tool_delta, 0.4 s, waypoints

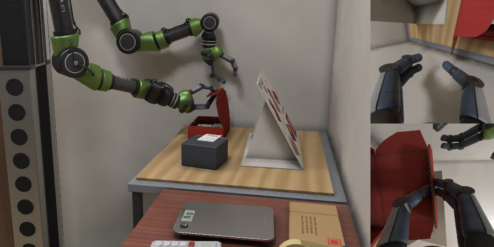R 110 289 1716, 95 -23 21, -25 -97 5, 0, tips 0 -6 143, 12 10 145, -12 10 147. L 179 238 1836, 59 80 -8, -77 59 22, 40, tips 0 29 146, 12 -28 146, -12 -28 147. Base. Camera 468, 0 23 97, 100 0 0

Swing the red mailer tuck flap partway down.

R500482499488501495500t500502499i500495498m500485493 L500500500500500500501t500500500i500500500m500500500 B500500500
